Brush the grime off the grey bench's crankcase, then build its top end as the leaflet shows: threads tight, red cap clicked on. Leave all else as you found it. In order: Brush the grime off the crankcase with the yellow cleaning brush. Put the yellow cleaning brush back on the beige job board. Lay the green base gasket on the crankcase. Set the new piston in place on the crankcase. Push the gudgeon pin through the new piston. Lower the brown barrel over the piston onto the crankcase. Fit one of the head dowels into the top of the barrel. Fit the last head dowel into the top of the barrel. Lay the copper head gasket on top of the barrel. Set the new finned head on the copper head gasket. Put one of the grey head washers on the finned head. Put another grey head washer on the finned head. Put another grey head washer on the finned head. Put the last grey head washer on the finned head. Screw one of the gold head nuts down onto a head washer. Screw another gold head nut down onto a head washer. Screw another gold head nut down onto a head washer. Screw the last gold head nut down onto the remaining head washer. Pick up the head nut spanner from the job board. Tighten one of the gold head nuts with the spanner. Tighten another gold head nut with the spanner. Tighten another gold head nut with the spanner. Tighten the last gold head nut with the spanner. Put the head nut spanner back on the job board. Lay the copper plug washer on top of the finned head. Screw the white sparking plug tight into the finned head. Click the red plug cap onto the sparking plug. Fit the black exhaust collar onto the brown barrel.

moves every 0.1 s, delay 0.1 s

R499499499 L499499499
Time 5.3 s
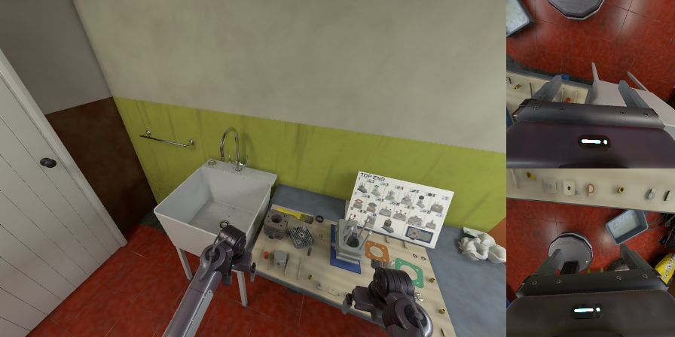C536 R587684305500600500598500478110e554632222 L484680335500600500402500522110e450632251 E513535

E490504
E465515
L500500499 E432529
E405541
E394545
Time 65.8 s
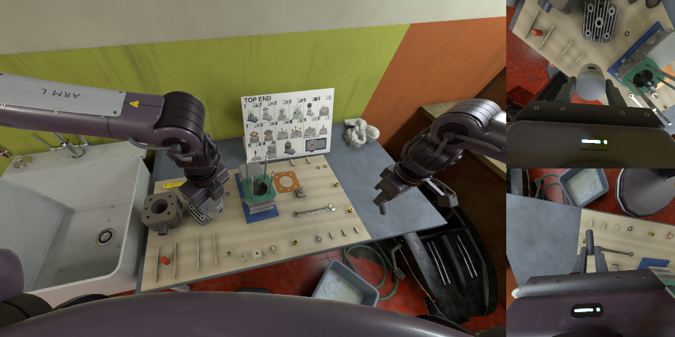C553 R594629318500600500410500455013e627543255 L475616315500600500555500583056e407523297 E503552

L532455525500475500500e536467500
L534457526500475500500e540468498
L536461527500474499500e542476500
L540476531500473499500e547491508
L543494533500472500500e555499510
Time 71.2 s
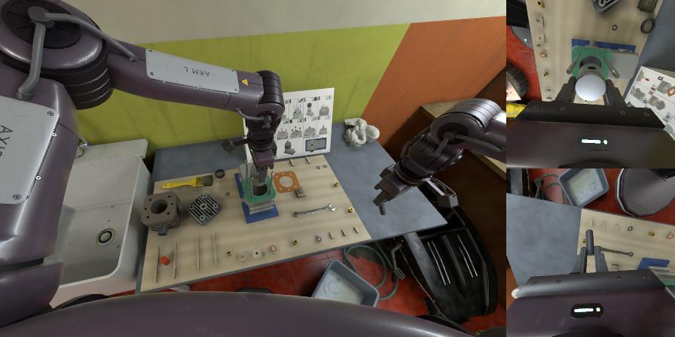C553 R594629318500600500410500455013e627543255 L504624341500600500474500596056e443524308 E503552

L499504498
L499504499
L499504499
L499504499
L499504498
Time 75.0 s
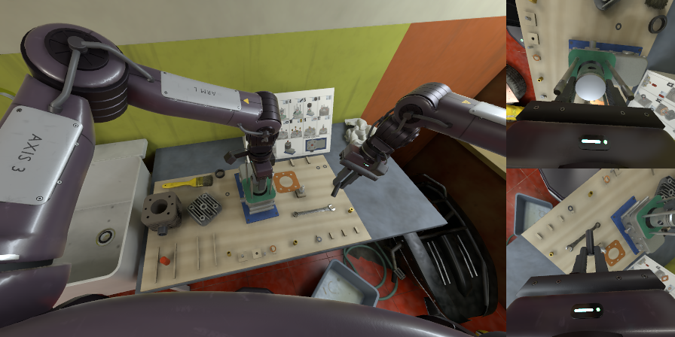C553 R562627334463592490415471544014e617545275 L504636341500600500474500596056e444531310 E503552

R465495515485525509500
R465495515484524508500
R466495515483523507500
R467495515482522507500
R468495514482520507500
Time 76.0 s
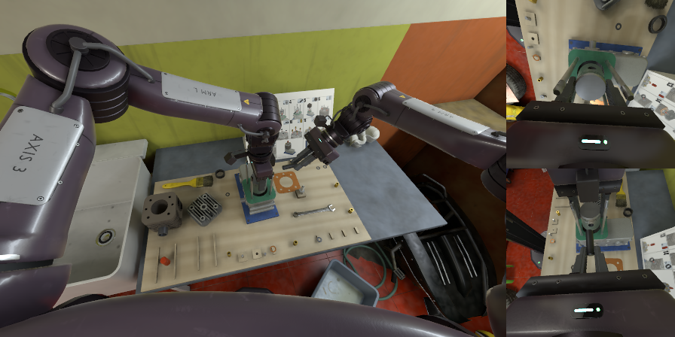C553 R532624348432571482474500597013e604556289 L504636341500600500474500596056e445531310 E503552

hold
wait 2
R498503498
R496508498
R494514497
R493518497
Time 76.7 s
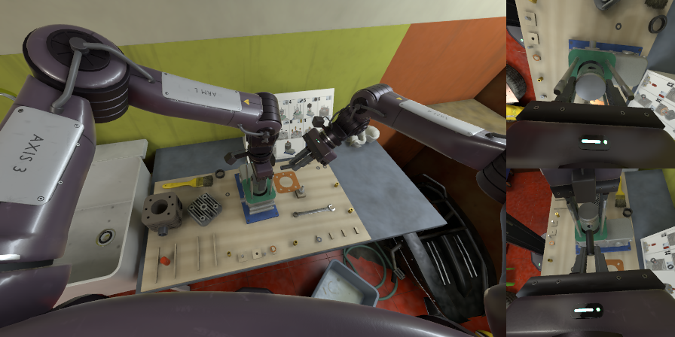C553 R531626348432571482474500597014e603557290 L504636341500600500474500596056e445531310 E503552

R492520497
R491520496
R489517496
R488514495
R488507495
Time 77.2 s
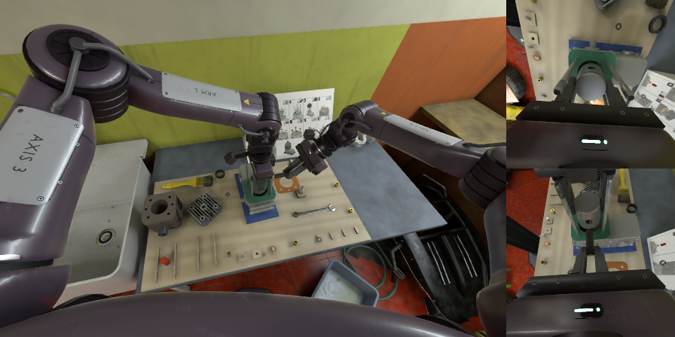C553 R526637347432571482474500597013e600564291 L504636341500600500474500596056e445531310 E503552

R489502496
R493499498
hold
hold
hold
R498499498
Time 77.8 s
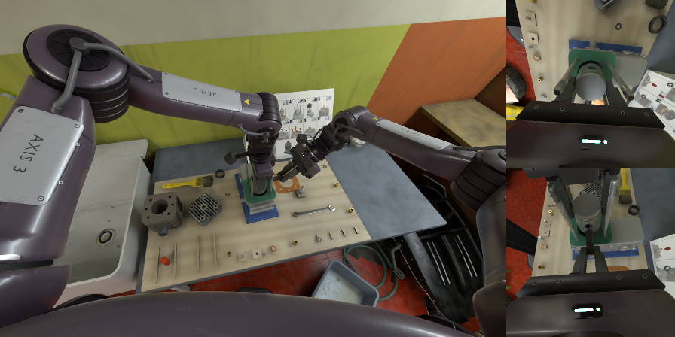C553 R523639346432571482474500597013e599565291 L504636341500600500474500596056e445531310 E503552

R497499497
R495499497
R494499497
R494499497
R494499497
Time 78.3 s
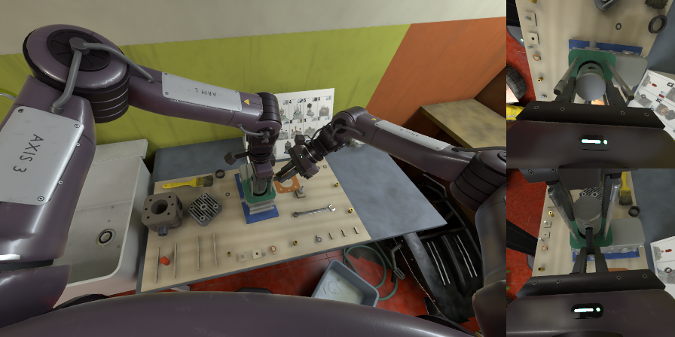C553 R521639345432571482474500597014e599565291 L504636341500600500474500596056e445531310 E503552

R494499497
R494499497
R494499497
R494499497
R494498497
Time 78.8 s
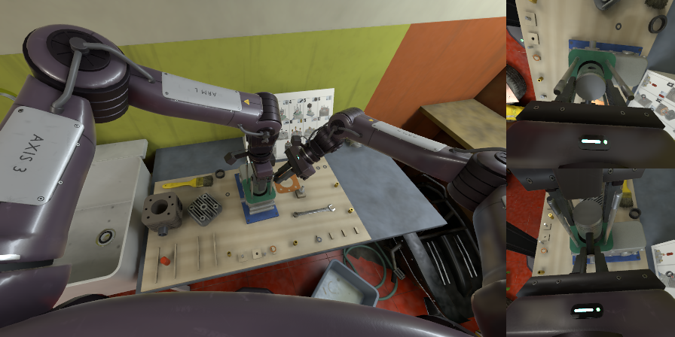C553 R518639344432571482474500597014e599566291 L504636341500600500474500596056e445531310 E503552

R494498497
R494499497
R494499497
R494499497
R494499497
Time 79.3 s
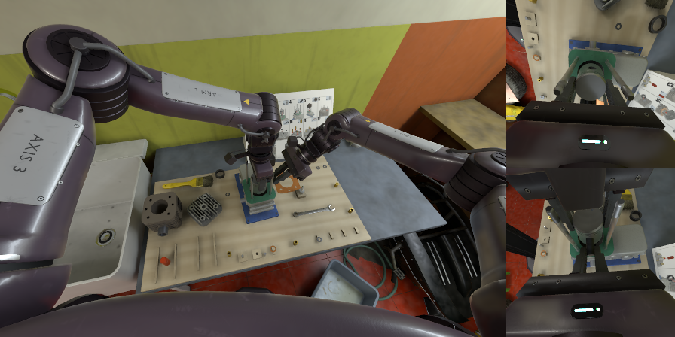C553 R515639344432571482474500597013e598567292 L504636341500600500474500596056e445531310 E503552

R494498497
R494498497e496497504
hold
hold
R499499498
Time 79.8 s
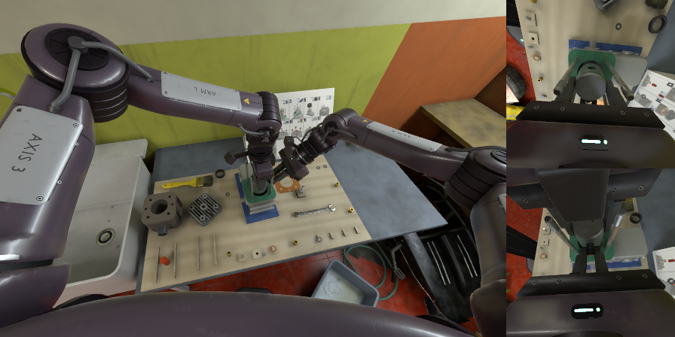C553 R513638343432571482474500597014e598566292 L504636341500600500474500596056e445531310 E503552

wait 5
R499498497
hold
hold
R499499498500500500500
hold
hold
R500499499
R499499499
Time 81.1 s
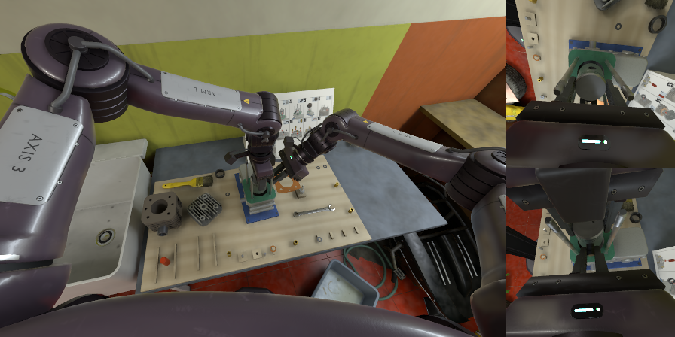C553 R513638343432571483475500597014e598566292 L504636341500600500474500596056e445531310 E503552

hold
hold
hold
R499499498500500500512
hold
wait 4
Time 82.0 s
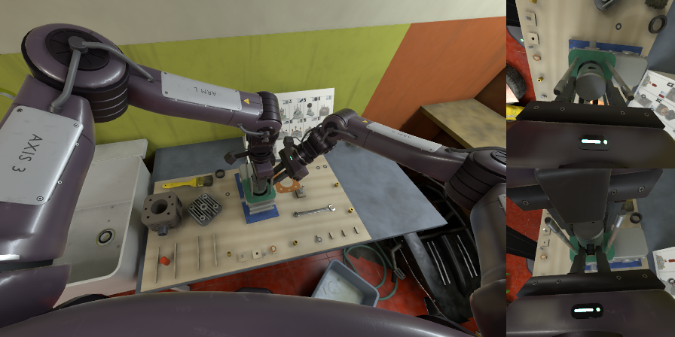C553 R513638343432571482475500597025e598566292 L504636341500600500474500596056e445531310 E503552

R501499499
R506499500
R511500501
R513500502
R511500502500500500484
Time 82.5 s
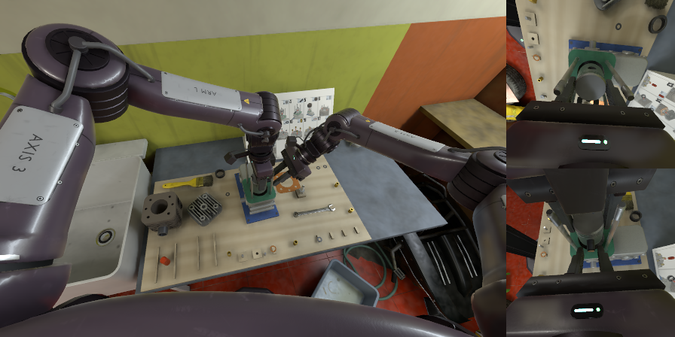C553 R517639344432571482475500597026e599565291 L504636341500600500474500596056e445531310 E503552

R504500503
R497499503
R494499503
R495499503
R497499501
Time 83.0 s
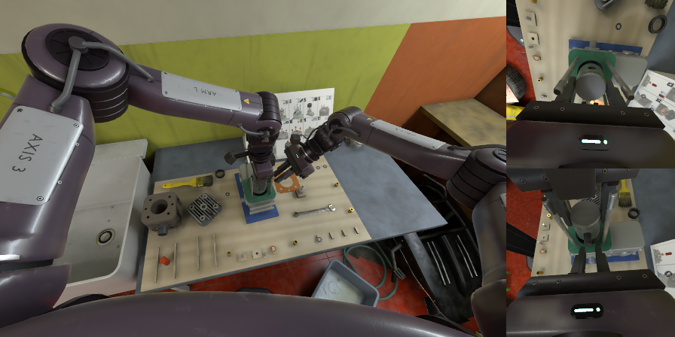C553 R518639346432571482475500597009e597565293 L504636341500600500474500596056e445531310 E503552

hold
hold
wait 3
R497499498
R495499498
R494499497
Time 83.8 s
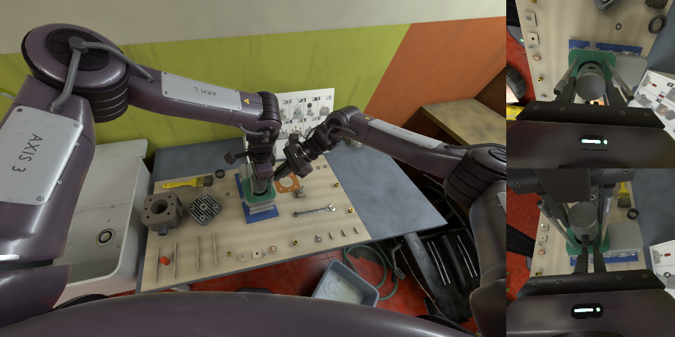C553 R517639346432571482475500597009e597565293 L504636341500600500474500596056e445531310 E503552

R494499497
R493499497
R493499497
R494500497
R494500497
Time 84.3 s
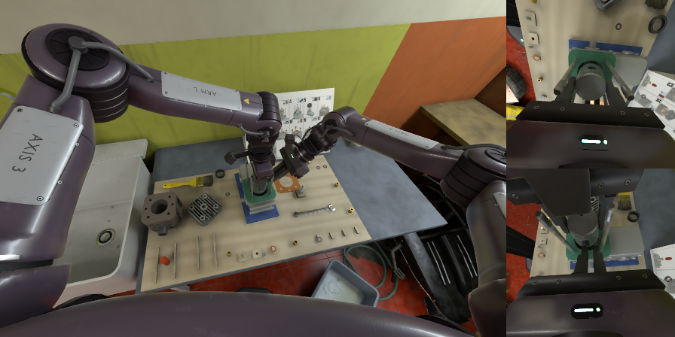C553 R514639346432571482475500597009e596566293 L504636341500600500474500596056e445531310 E503552

R494499497
R494499497
R495499497
R496499498
R497499498
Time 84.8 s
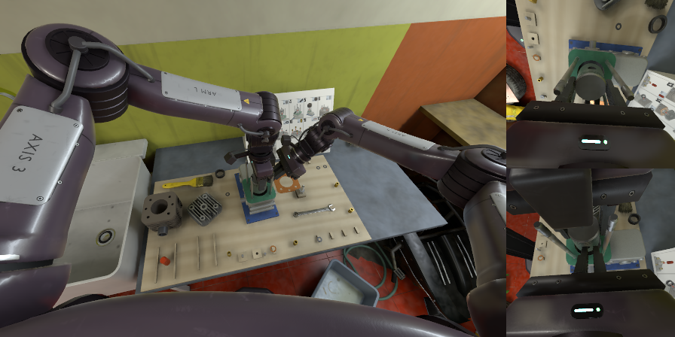C553 R511639345432571482475500597009e596566294 L504636341500600500474500596056e445531310 E503552

hold
hold
R504498500 L500499499500500499514
R511497502
R520495504
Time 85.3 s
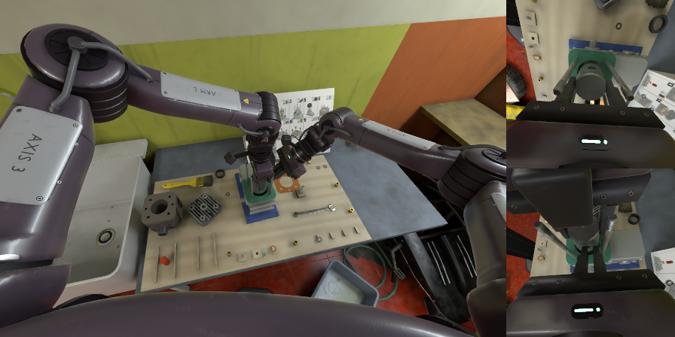C553 R513638346432571482475500597009e596566293 L504636341501600500474500596056e444531310 E503552

R525494505
R521494504
R514496503
R506498501
L498500499
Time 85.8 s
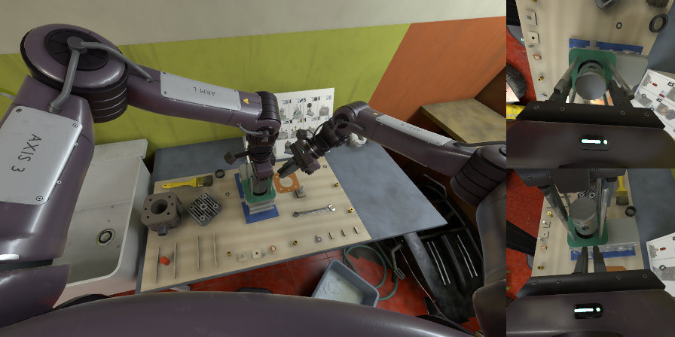C553 R523636348432571482475500597009e599563292 L504636341501600500474500596070e444531310 E503552

hold
hold
R505500497501500498521 L499493499
R515501495501499495500 L499485498
R529502491502500491500 L499473498
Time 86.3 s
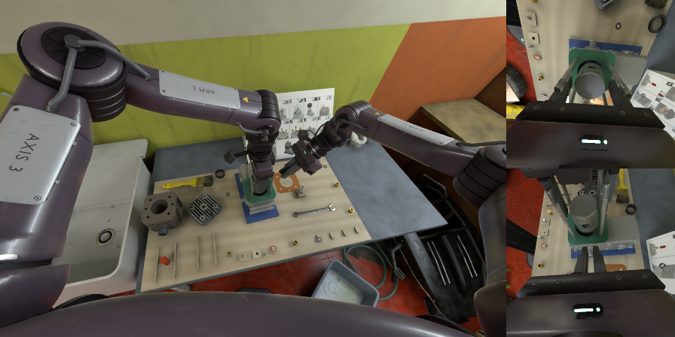C553 R525637348434573483475500597009e599563292 L504634341500600500474500596070e444531309 E503552

R542503489504500487500 L499464498
R553504486505500483500e519481485 L499457499
R560504485505500481500 L497455498500499500460
R563504485505500481500 L482461495500493500460e485480490
R563504485505500480500 L465471493500485500460e470484489
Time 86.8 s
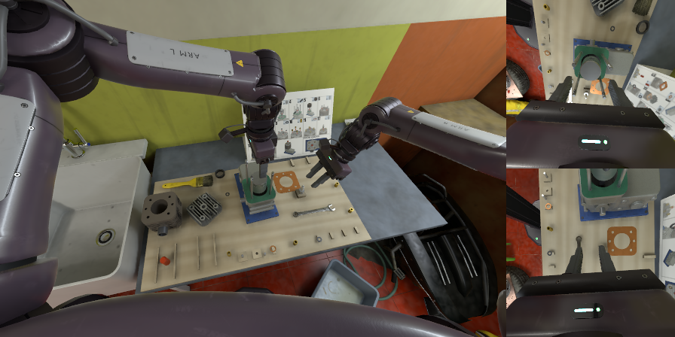C553 R556639341460591490475499597030e612554281 L501611340500600500469500595070e437518305 E503552

R562503485505500480500 L451482491500479500500
R561503486504500480500 L443492489499475500460
R556503487504500482500 L444507489499474500472
R548502489504499485500 L447520490500474500500e458514489
R534501492503500489500 L449528490500474501500e462517489
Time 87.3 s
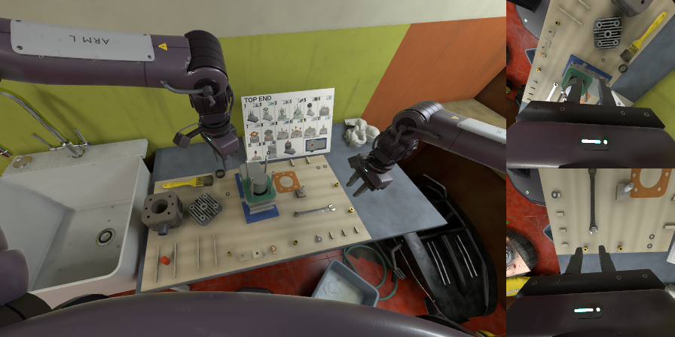C553 R589641334494600499474499597030e621550270 L473610335501600500430500571029e411519298 E503552

R520500494501500493500 L451531490500475500500e463520487
R509500497 L451532490500475500500e465522485
L450532490500475500500e468522483
L450532490500475500500e470521481
L451532490500475500500
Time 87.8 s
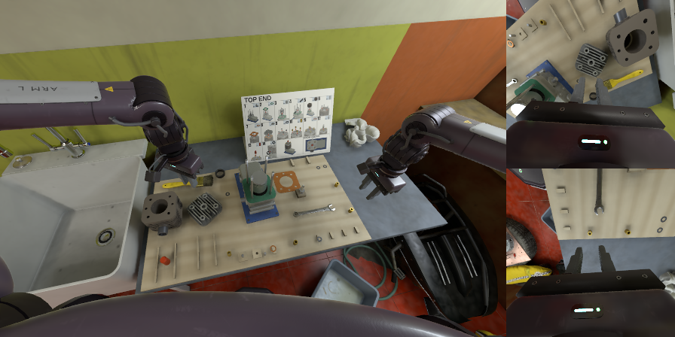C553 R595642333500600500474500597030e622550268 L448626331501600500406500534021e394529290 E503552

L452532490500476500500
L453531490500476500500e477526477
L458528492500478501500e480525478
L465523493500482501500e486523483
L476515495500488500500
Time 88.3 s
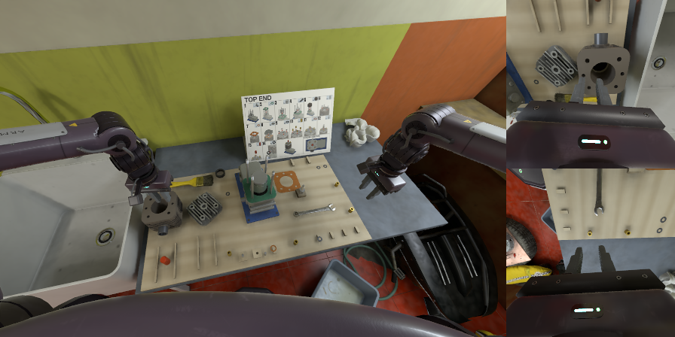C553 R595641333500600500474500597030e622550268 L424643326500600500401500490021e380542276 E503552

L485509496501493500500
L493504498501496500500
L499500499500499500500
R500499499
hold
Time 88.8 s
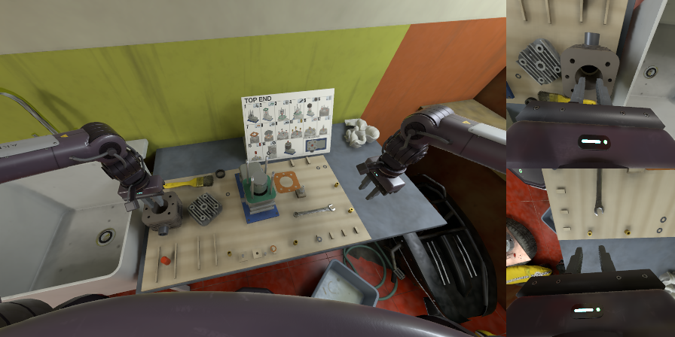C553 R595642333500600500474500597030e622550268 L418648325500600500402500480021e377547272 E503552

hold
hold
L501499499
L502499499
hold
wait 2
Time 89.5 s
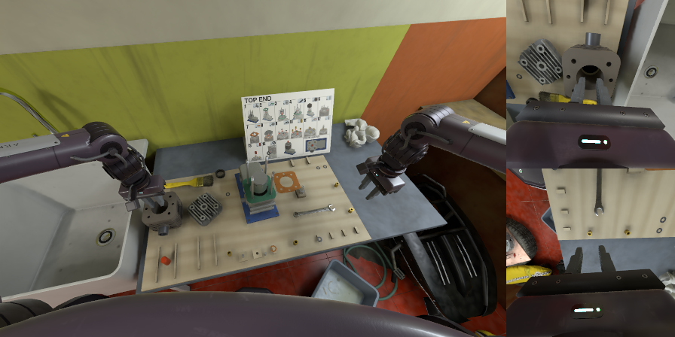C553 R595642333500600500474500597030e622550268 L418648325500600500402500480021e377547272 E503552

L501505498
L501511497
L501514497500499501500e502508505
Re499499502 L500513499e503509507
L500507499500500500500e502505504
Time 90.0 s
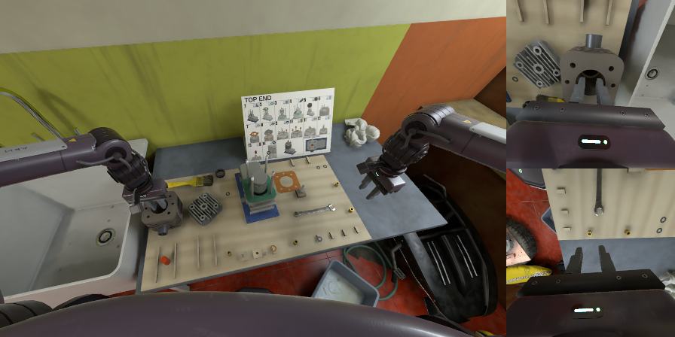C553 R595641333500600500474500597030e622549268 L419653325499600500402499479021e378549274 E503552

hold
hold
hold
L500499499500500500530
hold
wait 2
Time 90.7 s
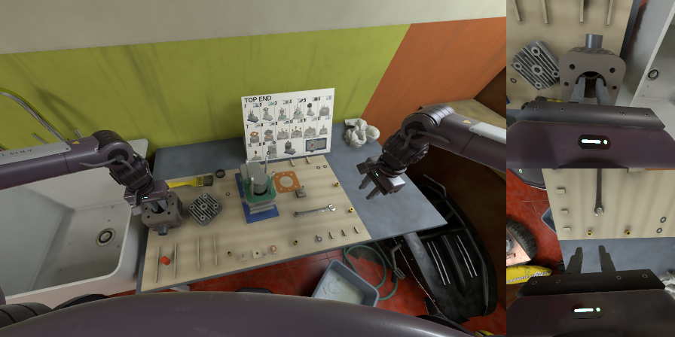C553 R595641333500600500474500597030e622549268 L419654325500600500402500479021e378549274 E503552

hold
hold
hold
hold
hold
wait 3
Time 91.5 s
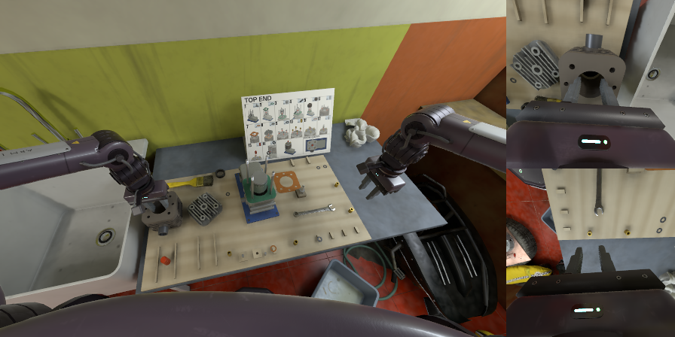C553 R595641333500600500474500597030e622549268 L419654325500600500402500479036e378549274 E503552

hold
hold
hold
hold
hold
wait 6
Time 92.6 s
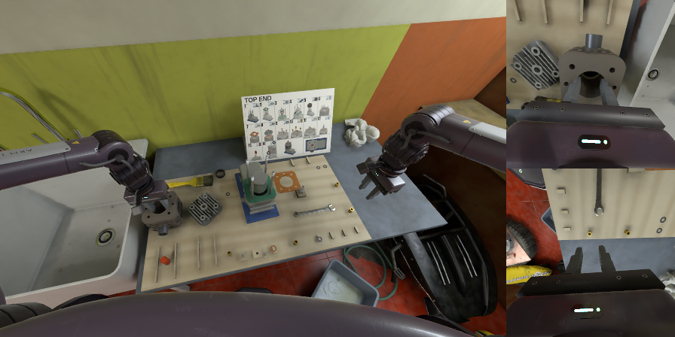C553 R595641333500600500474500597030e622549268 L419654325500600500402500479036e378549273 E503552

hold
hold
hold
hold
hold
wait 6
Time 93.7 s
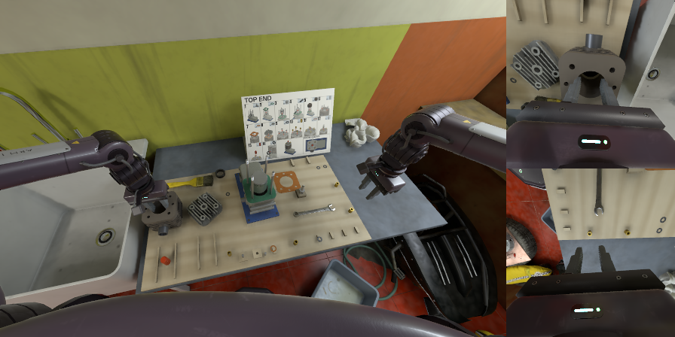C553 R595641333500600500474500597030e622549268 L419654325500600500402500479036e378549274 E503552

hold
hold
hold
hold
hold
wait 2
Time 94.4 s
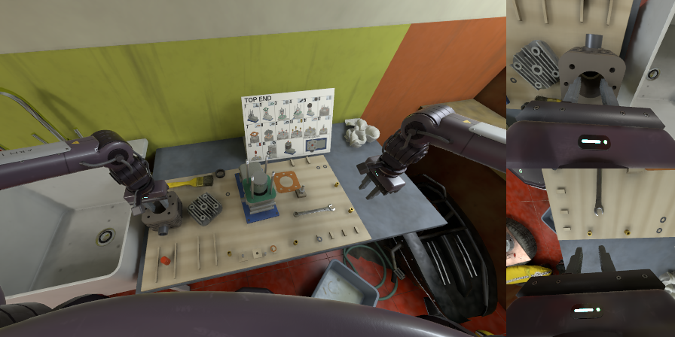C553 R595641333500600500474500597030e622549268 L419654325500600500402500479036e378549273 E503552

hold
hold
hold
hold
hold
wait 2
